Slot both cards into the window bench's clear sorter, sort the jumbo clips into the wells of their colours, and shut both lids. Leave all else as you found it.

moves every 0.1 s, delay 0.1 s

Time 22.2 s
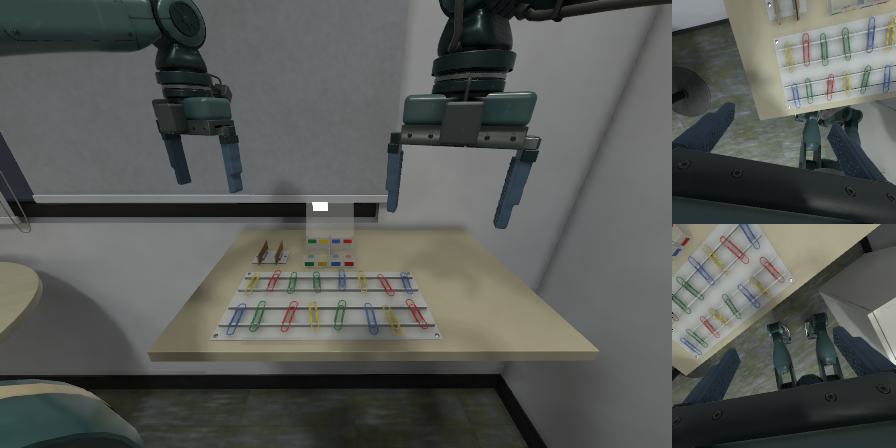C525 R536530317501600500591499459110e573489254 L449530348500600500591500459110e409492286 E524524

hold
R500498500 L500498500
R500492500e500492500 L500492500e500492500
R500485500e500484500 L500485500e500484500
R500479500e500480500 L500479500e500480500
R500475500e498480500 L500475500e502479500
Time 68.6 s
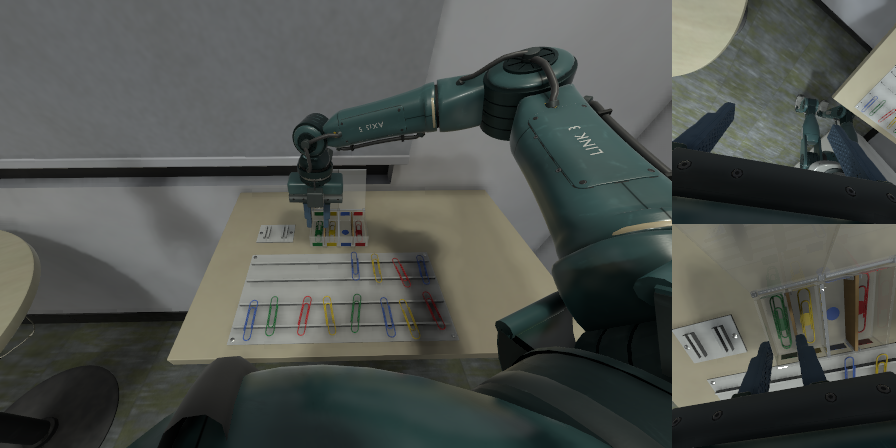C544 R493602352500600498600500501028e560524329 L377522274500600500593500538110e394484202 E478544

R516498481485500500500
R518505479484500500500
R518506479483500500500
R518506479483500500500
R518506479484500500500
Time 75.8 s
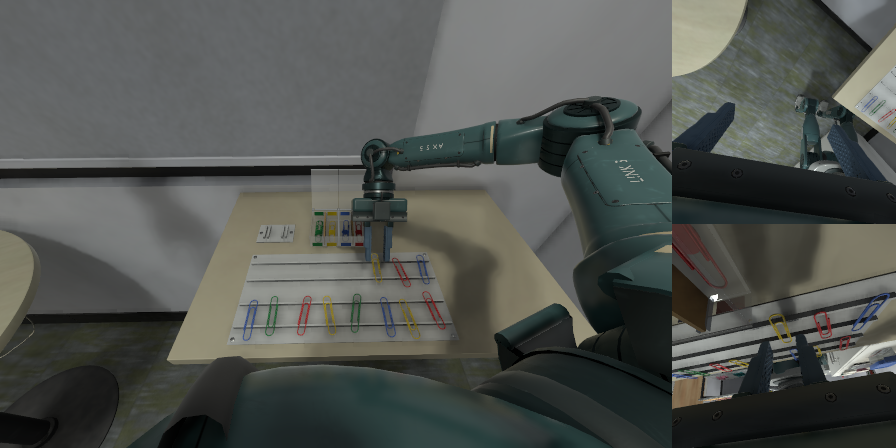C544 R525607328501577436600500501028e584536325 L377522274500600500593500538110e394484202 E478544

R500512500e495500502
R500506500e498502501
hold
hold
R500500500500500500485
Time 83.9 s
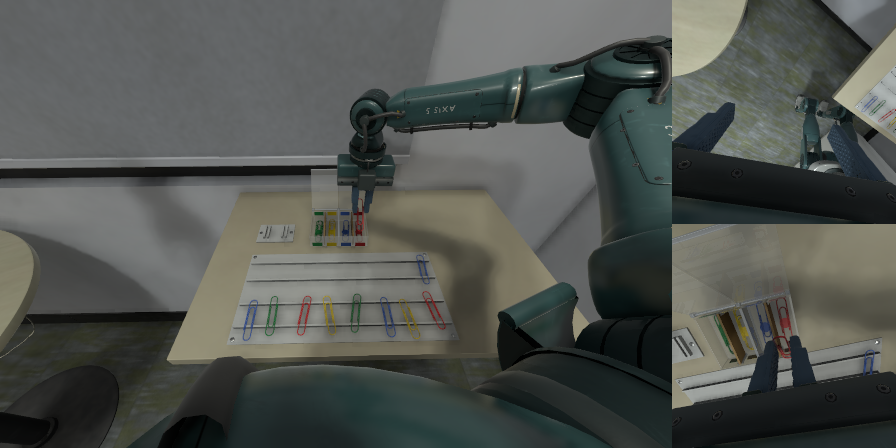C544 R517594355500600501600500501015e583522323 L377521274500600500593500538110e394484202 E478544

R501523500
R500519500500500500513
R500510500
hold
R500500500
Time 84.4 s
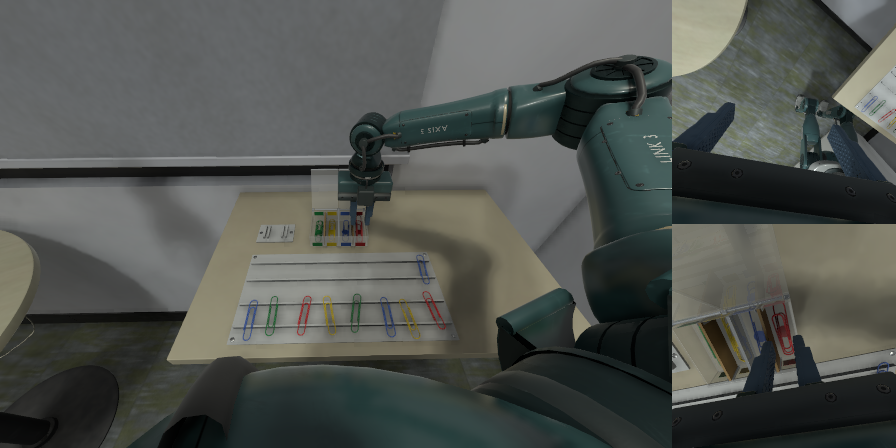C544 R518603355500600500600500501027e582526324 L377521274500600500593500538110e394484202 E478544

R501498499499500500500
R506489495496500500500
R512482490493500500500
R519488484489501500500
R525499480485501501500
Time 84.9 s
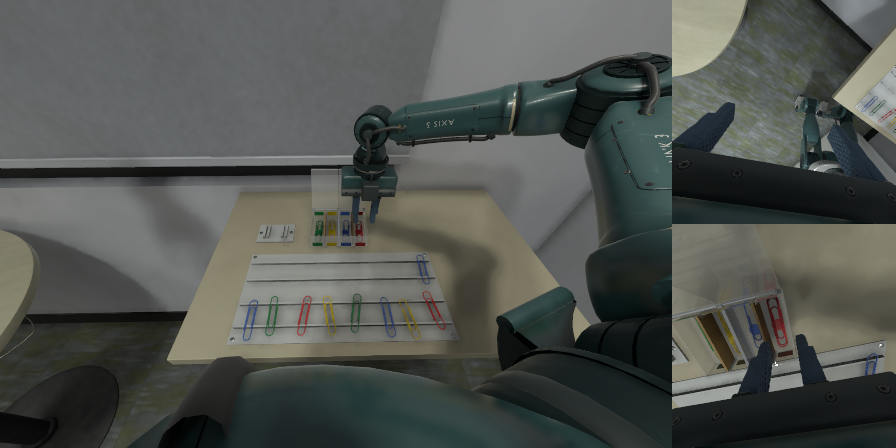C544 R520599353500600494600500501028e585525323 L377521274500600500593500538110e394484202 E478544

R527505478483501501500e517506492
R527507478483501500500
R527506478483502500500
R528507478483502500500
R527507478484501500500
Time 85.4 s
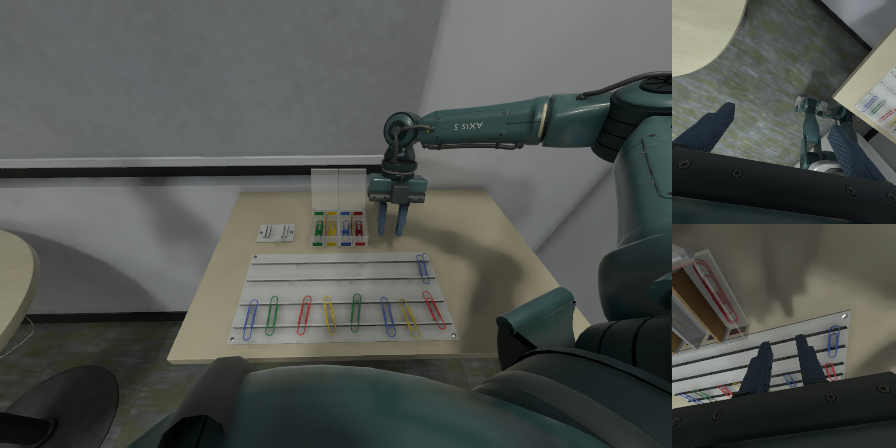C544 R535601341498593464600501497028e595529318 L377521274500600500593500538110e394484202 E478544

R527506478483501500500
R526506479484501500500
R524506481485501500500
R515503488491501500500
R505501496497500500500
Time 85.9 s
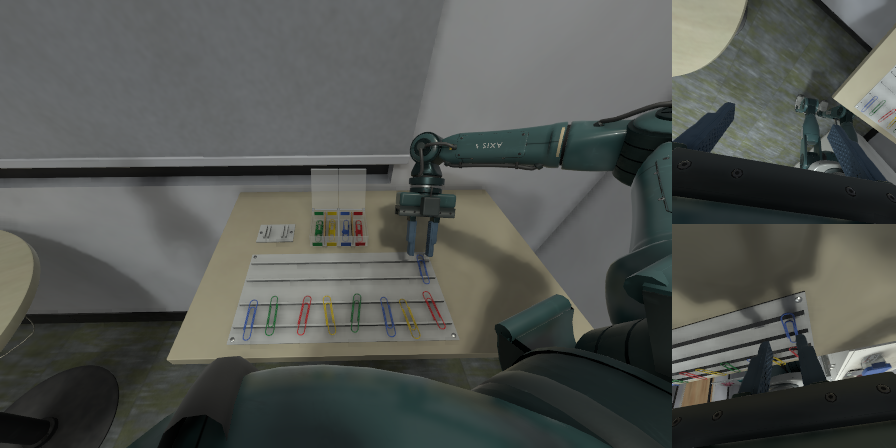C544 R549604329496578438600500495028e602535314 L377521274500600500593500538110e394484202 E478544

hold
hold
hold
hold
R500507500
R499514500501500499500e495500504
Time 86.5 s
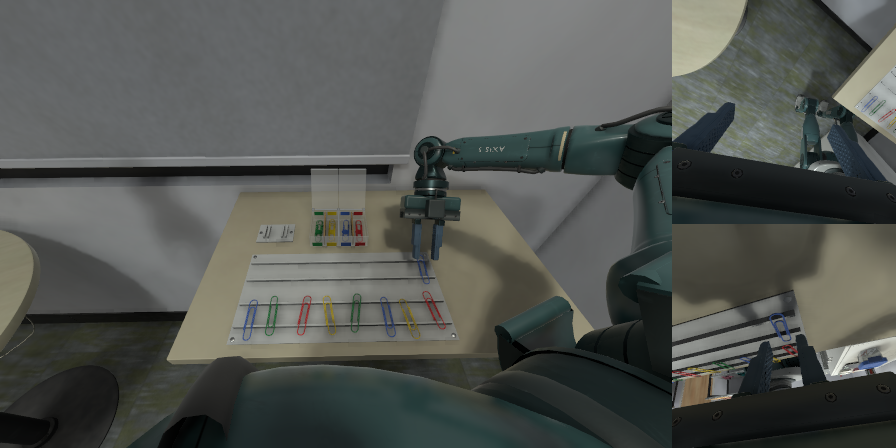C544 R551604328496576435600500495028e602535314 L377521274500600500593500538110e394483202 E478544

R499515500
R500511500
R501507499
hold
hold
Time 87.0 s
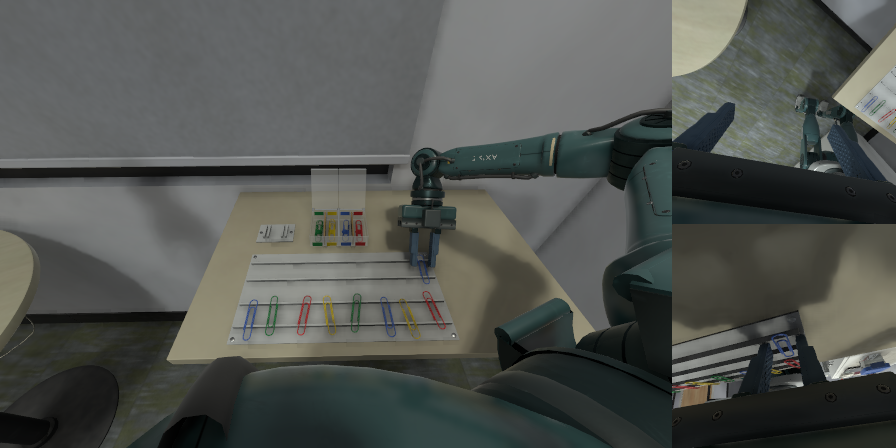C544 R551611327497577436600499495028e601536315 L377521274500600500593500538110e394483202 E478544

R499500500500500500485
hold
R500500501
hold
R499497500500500500496
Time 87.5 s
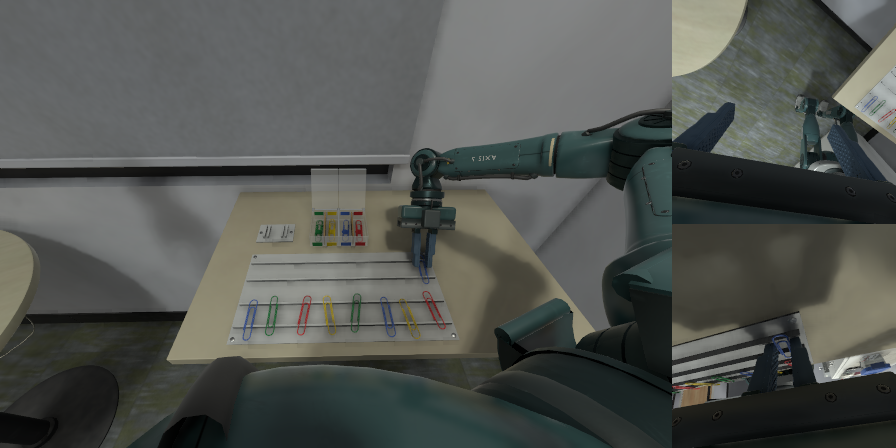C544 R551611328497577436600499495015e600536315 L377521274500600500593500538110e394483202 E478544

R496485500501499500500
R491474502503499500500
R477474506509499500500
R463480510515499500500
R455486511518499500500e481482511
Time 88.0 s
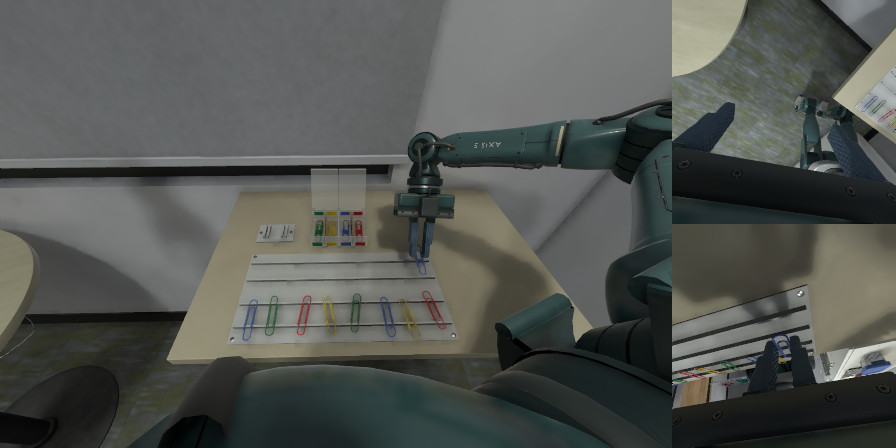C544 R545602329498581442600500496015e600533315 L377521274500600500593500538110e394483202 E478544

R453489512518499500500e476482513
R454491514518499500500
R455492517518499500500
R461493525518499500500
R468494533518499500500
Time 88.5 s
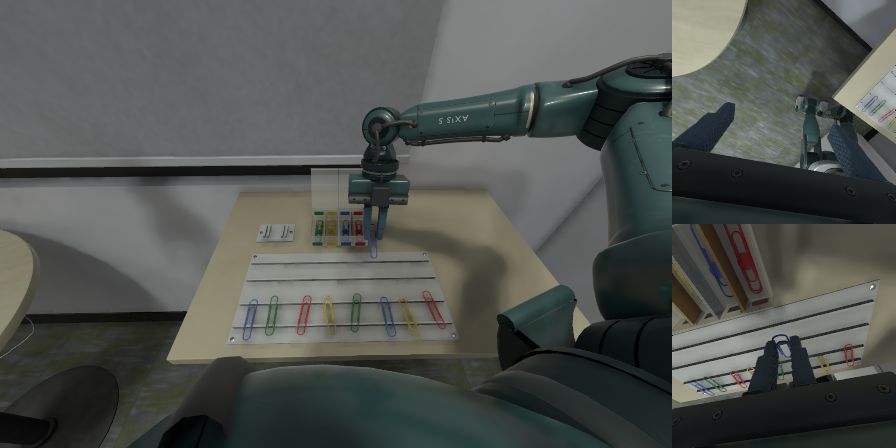C544 R520596337500596472600500499015e587524322 L377521274500600500593500538110e394483202 E478544

R478497538517499500500
R486499537515499500500e484493504
R494500523509499500500
hold
hold
